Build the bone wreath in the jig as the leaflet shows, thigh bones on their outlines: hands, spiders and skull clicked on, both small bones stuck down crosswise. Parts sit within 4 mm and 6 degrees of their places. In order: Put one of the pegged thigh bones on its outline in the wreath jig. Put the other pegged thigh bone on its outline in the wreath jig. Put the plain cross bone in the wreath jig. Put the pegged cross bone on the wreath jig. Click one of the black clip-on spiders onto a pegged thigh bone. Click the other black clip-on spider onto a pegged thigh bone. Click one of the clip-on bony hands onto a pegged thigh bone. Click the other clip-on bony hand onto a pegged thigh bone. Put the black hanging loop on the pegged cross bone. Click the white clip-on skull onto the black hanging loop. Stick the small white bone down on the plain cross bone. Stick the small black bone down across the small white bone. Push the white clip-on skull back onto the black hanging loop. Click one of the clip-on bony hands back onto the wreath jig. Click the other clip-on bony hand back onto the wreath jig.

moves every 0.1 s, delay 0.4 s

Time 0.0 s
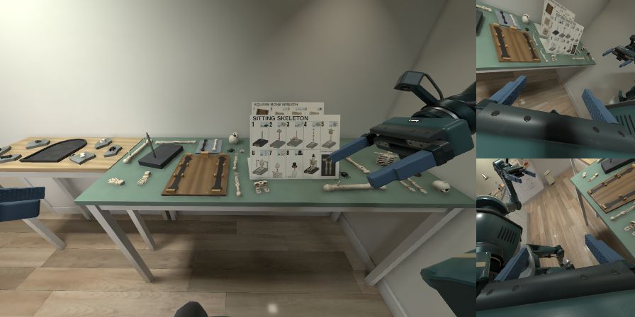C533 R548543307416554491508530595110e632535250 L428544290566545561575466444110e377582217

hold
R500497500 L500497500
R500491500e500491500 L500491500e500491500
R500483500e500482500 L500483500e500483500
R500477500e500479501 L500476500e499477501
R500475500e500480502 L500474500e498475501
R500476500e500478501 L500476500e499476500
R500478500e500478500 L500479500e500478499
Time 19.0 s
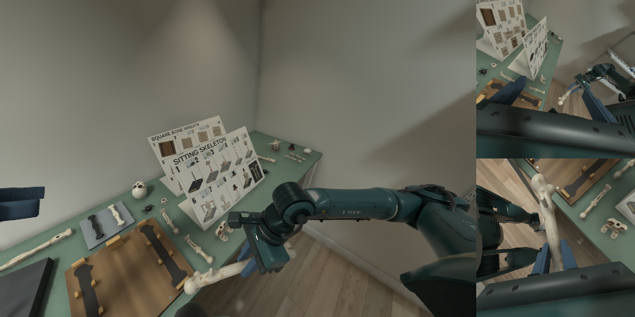C533 R502607292458590487470500595021e601567307 L428544290566545561575466444110e378582217

B491525485
B492523486
B492521488
B493519489
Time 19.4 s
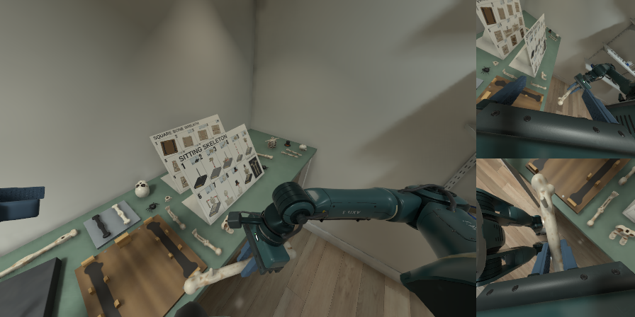C533 R502607292458590487470500595021e600567307 L428544290566545561575466444110e378582217

B494517490
B495515491
B495513492
B496511493
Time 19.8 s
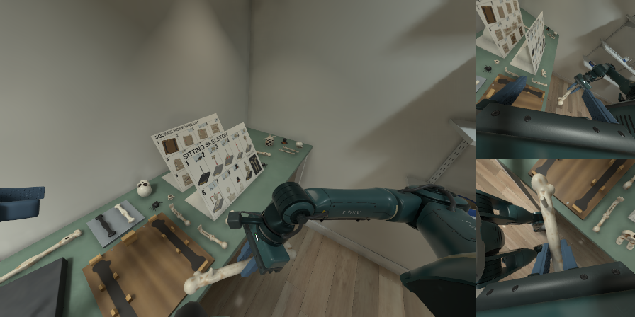C533 R502607292458590487470500595021e600567306 L428544290566545561575466444110e378582217

B496509494
B497507496
B498505497
hold
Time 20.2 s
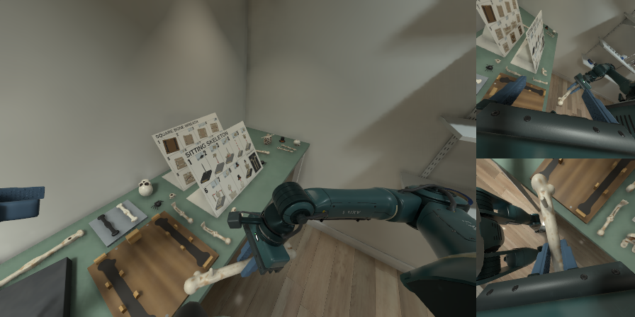C533 R502607292458590487470500595021e600567306 L428544290566545561575466444110e377582217

hold
hold
R489502508500505500500 L489507496497496502500
R476504516500511500500 L476515492494492504500
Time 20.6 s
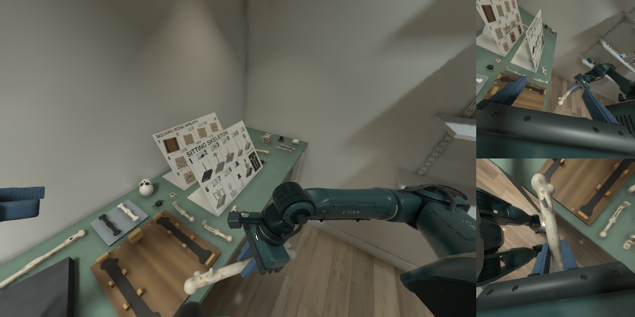C533 R502607292458590487470500595021e600567305 L428544290566545561575466444110e377582217

R466505522500515500500 L467521490492489505500
R462505526500518500500 L463524488491487506500
R461505527500519500500 L461526487490486507500
R461506527501518500500 L461526486490486506500
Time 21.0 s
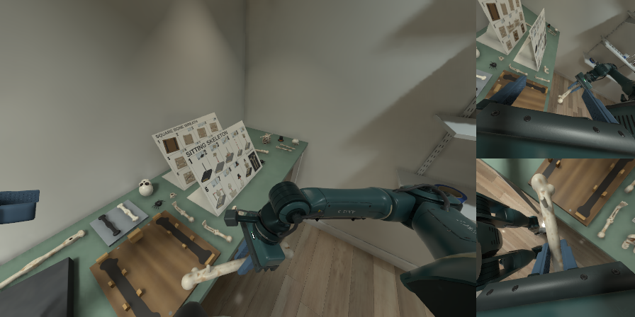C533 R499607294458590489475500597021e598568306 L424546289562548562578466448110e377582216

R461506527501518500500 L461526486490486506500e505500475
R461506527501519500500 L461526486490486507500e503493468
R462506527501519500500 L461526486489486507500e502488466
R462506527500518500500 L461526486489485506494e504491472
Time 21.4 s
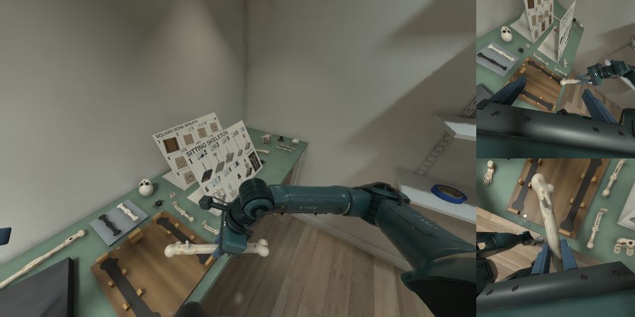C533 R483610305457590499500501600021e582573312 L408556284545561565589467469110e380586208

R462506527500518500500 L462528485489485505500e505491474
R462507527501518500500 L463529485489486504489e505494479
R466513524501517501500 L463529485489486502500e505497485
R471520520500514501500 L465530485488486501491
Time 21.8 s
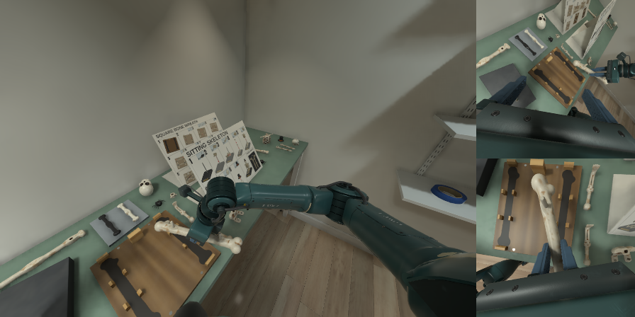C533 R466613317459590512527500596021e565576316 L392568278525574562596473493110e382584196

R483528513500509500500 L467532485488486501500
R493531506501504500500 L468533486488486500490
R499526502 L469533486488486499500
R500517500 L469532486488486499489
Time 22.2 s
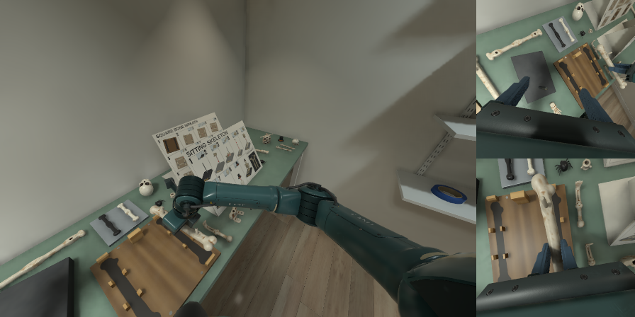C533 R450617327463590521551501586021e547577316 L375580271510584553596478518094e385582187

R500509500 L470532485488486498500
R500504500 L470532485488486498489
L471532486488486498500
L471532486489486498489
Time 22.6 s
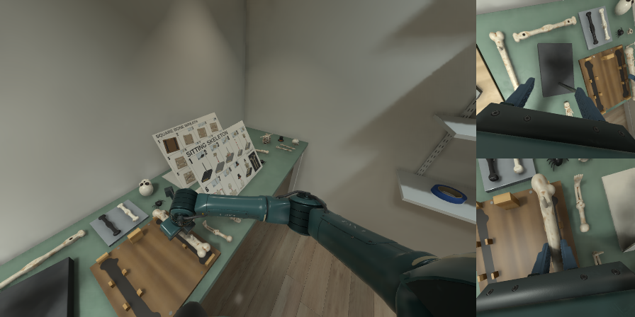C533 R447628330464590524556500583021e541581313 L361594265501592538589482541075e385581184

L471532486489486498500
L471531486488486499492
L474527487489488499500
L478523489491490499497
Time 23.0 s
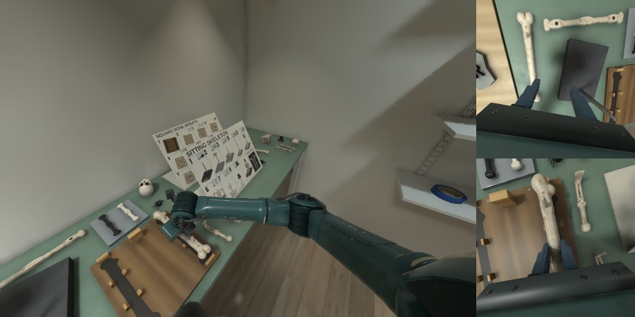C533 R447630330464590524556500583021e541582312 L348608259499598521578488561055e383578184

L485516492494493499500
L491510495497496500500
L496505498499498500500
L498502499499499500500
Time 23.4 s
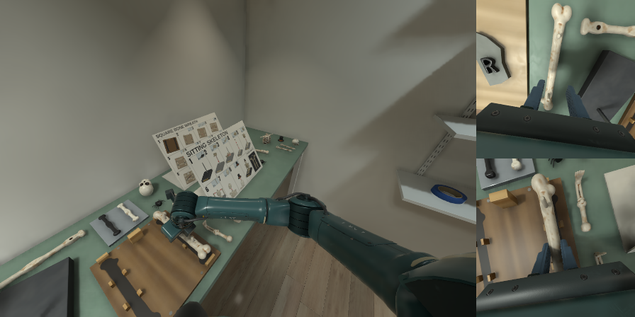C533 R447630330464590524556500583021e542582312 L337621253499600505564497576040e379574188

hold
L500500500
hold
hold
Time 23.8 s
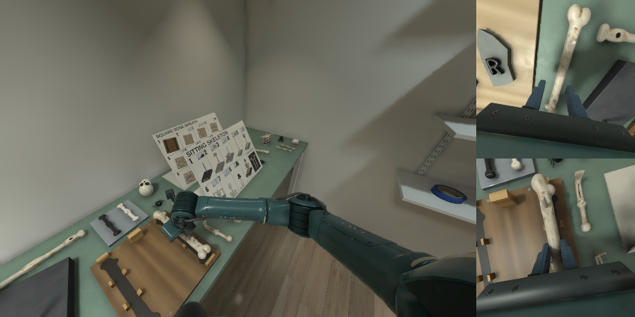C533 R447630330464590524556500583021e541582312 L333625251500600500560500580040e377572190

R500505501499500501500
R500510502
R500511502
R499508501
R499507500
R500508500
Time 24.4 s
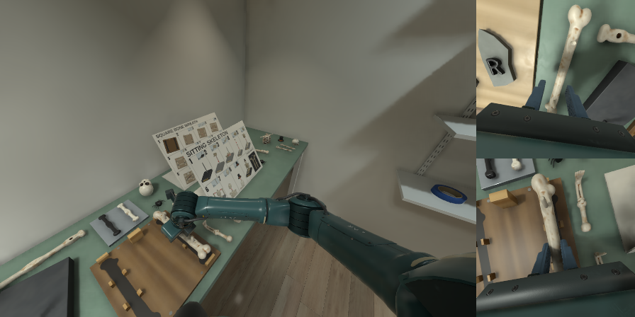C533 R447631330464590524556501583021e542582312 L333625251500600500560500580040e377571191

R501508500
R500508500
R500505500
hold
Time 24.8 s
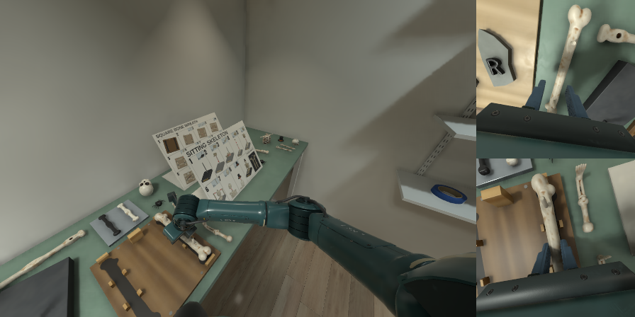C533 R446635331463590523556501583021e541584311 L333625251500600500560500580040e377571191

hold
R500502500500500500516
hold
hold
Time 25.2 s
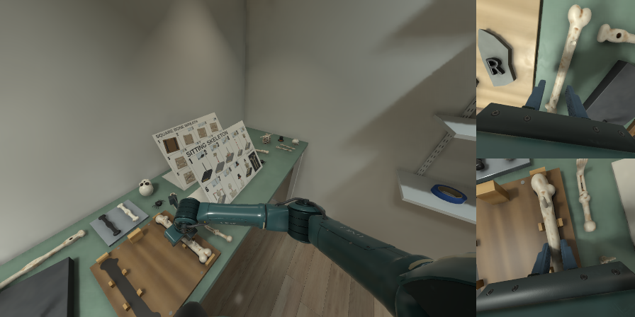C533 R446637331463590523556501583021e541585310 L333625251500600500560500580040e377571191

R502502502500501500500
R502502502
hold
hold
hold
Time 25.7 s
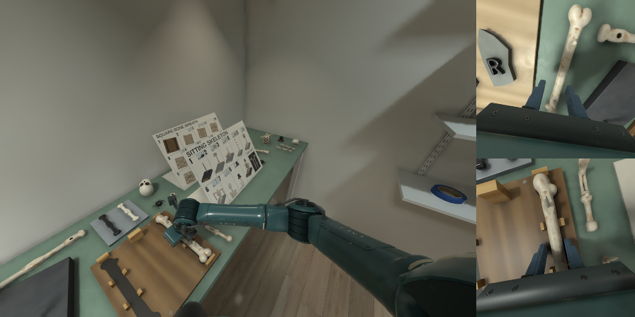C533 R446637330463590523555501583037e541585310 L333625251500600500560500580040e377571191

R501487501 L501512506
R502472502 L501525511501501501500
R504460503500501500500 L501529510501502501500
R510459503500503500500 L501527506
R524463508501506501500 L500522503
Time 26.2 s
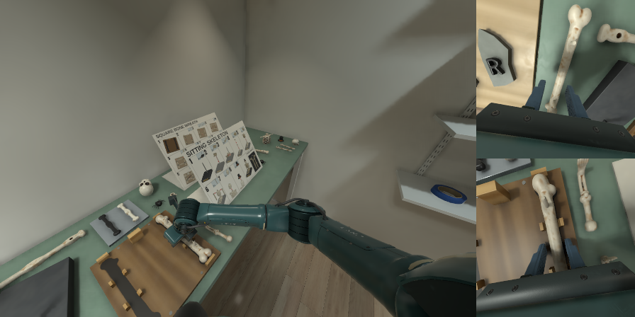C533 R446637330463590524556501583037e541585310 L333626252500600500560500580040e377571191

R538471512502509502503 L500517501501500500460
R546476515502511502500 L501509500
R546479515502512501504
R542481514502511501500
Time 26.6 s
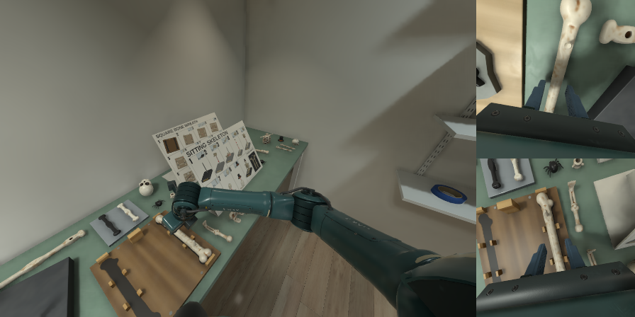C533 R450621332464590525559501581037e544580314 L334638255499600500561500579040e377574194

R537484512502509501500
R528489509501507501500
R517493506501504500500
R508497503500502500500
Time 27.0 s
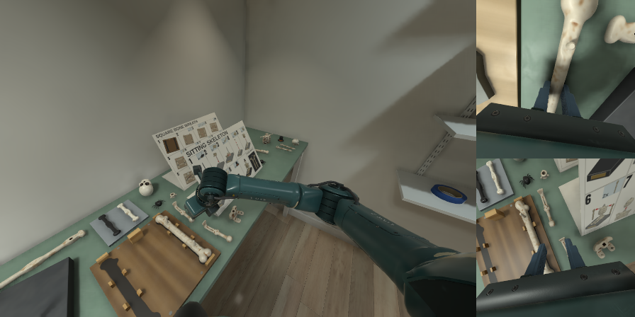C533 R469610338466588534571500570040e559576316 L333641255499600501561499579021e377575194

R502499501500501500500
R500500500
hold
hold
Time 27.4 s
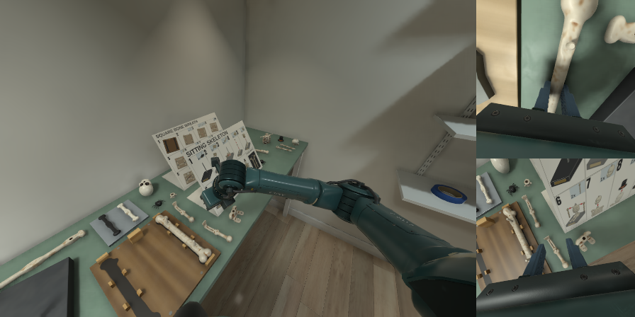C533 R479606341468587538577500564041e570574316 L333641255499600501561499579021e377575194

L500485500
L500470501500501500500
L503461504500505500500
L508463507500509500500
L511472511500514500500
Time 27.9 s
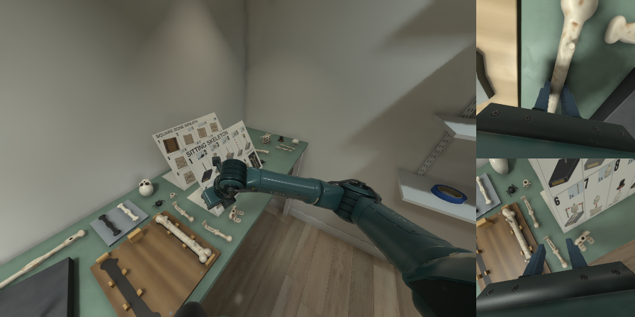C533 R480606342468587538577500564041e570574316 L334641255499600501561499579021e377575194

L514483513499517500500
L514490514499518500500
L514492515500519499500
L514493515501519499500
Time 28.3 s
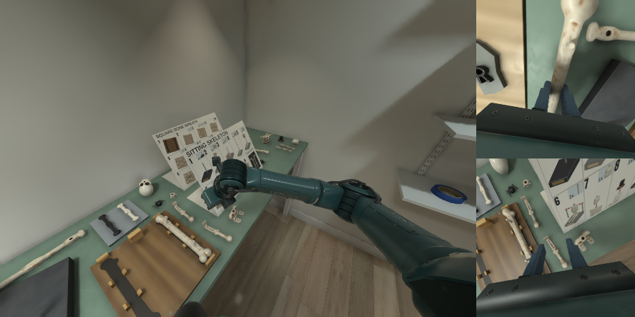C533 R480606342468587538577500564041e570574316 L335626257499600501567500575021e376570192

L515493514500519500500
L515493514500518500500e496494507
L515493515500518499500
L514493514500518499500
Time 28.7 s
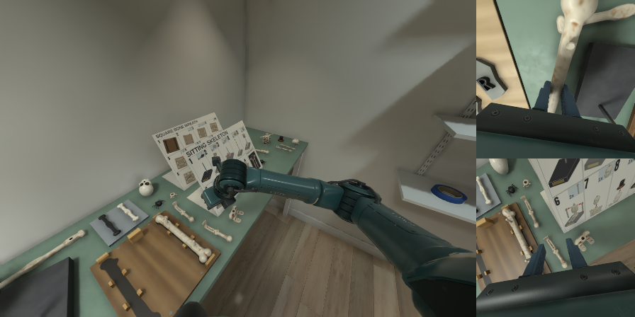C533 R480606342468587538577500564041e570574316 L341621263499600501584500554021e373566194

L514493514500519500500
L515493513500519500500
L515493513500518500500
L516494513500518500500
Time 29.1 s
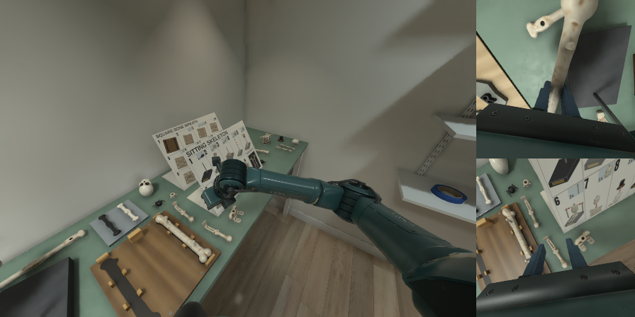C533 R479606342468587538577500564041e570574316 L348618269500600501596500529021e371562197

L516495512501519499500
L516496511501519499500
L517497511500519500500
L518497510500518500500
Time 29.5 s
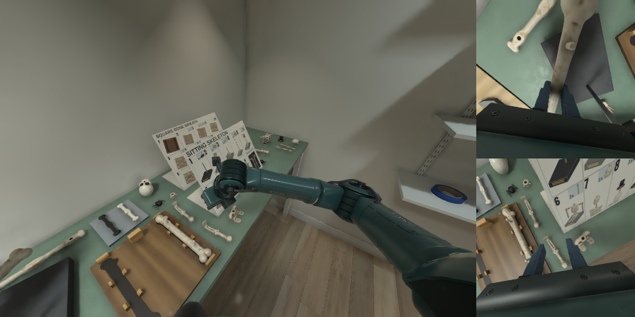C533 R479606342468587538577500564041e570574316 L354615275499600500600501501021e369556201

L518497509500518499500
L518497508500518500500
L519498508500519500500
L519499507499519500500
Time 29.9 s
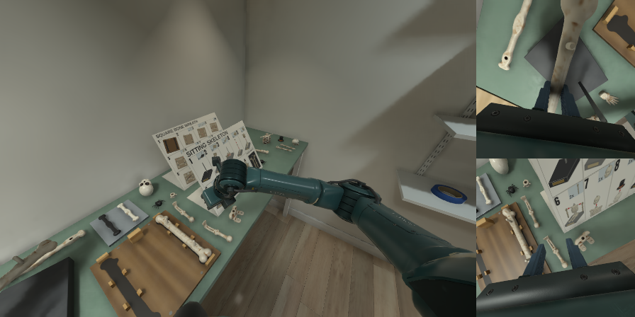C533 R479606342468587538577500564041e570574316 L361613280500600501596500473021e369557204

L520500506499519499500
L520500506500518500500
L520500505500518500500
L520501504500519500500
